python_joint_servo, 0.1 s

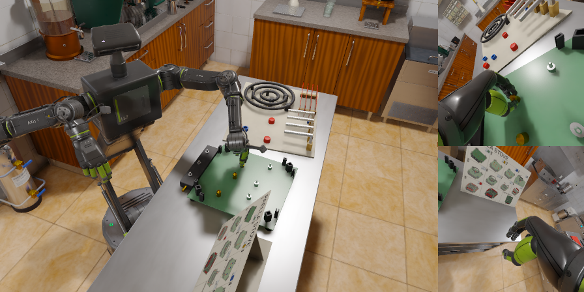R joints 132 67 -100 115 89 -84 48, 441 -289 1165, 0 0 -100, 100 0 0, 28, tips 16 25 124, 24 69 125, 7 69 125, -10 41 66, -22 39 60. L joints 104 25 -121 70 100 -108 163, 516 275 952, 0 0 -100, 57 -82 -1, 8, tips 15 -34 124, 24 -57 125, 6 -57 124, -10 -41 63, -21 -40 56. Torso joints 409. Base. Camera 1246 -494 1948, -57 49 -65, 63 77 3
right.servo_j([2.305, 1.175, -1.748, 2.010, 1.559, -1.471, 0.837])
right.gripper.move(0.028)
right.move_thumb(0.016, 0.025, 0.124)
right.move_index(0.024, 0.069, 0.125)
right.move_middle(0.007, 0.069, 0.125)
right.move_ring(-0.010, 0.041, 0.066)
right.move_little(-0.022, 0.039, 0.060)
left.servo_j([1.821, 0.442, -2.106, 1.224, 1.753, -1.884, 2.841])
left.gripper.move(0.008)
left.move_thumb(0.015, -0.034, 0.124)
left.move_index(0.024, -0.057, 0.125)
left.move_middle(0.006, -0.057, 0.124)
left.move_ring(-0.010, -0.041, 0.063)
left.move_little(-0.021, -0.040, 0.056)
torso.move(0.409)
base.move(0.000, 0.000, 0.000)

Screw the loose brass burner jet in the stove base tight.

right.servo_j([2.305, 1.176, -1.748, 2.012, 1.559, -1.471, 0.837])
right.move_middle(0.006, 0.069, 0.125)
right.move_little(-0.021, 0.039, 0.060)
left.servo_j([1.871, 0.488, -2.134, 1.397, 1.627, -1.795, 2.662])
left.gripper.move(0.000)
left.move_thumb(0.016, -0.045, 0.120)
left.move_index(0.022, -0.050, 0.122)
left.move_middle(0.006, -0.051, 0.122)
left.move_ring(-0.010, -0.041, 0.060)
left.move_little(-0.020, -0.040, 0.055)
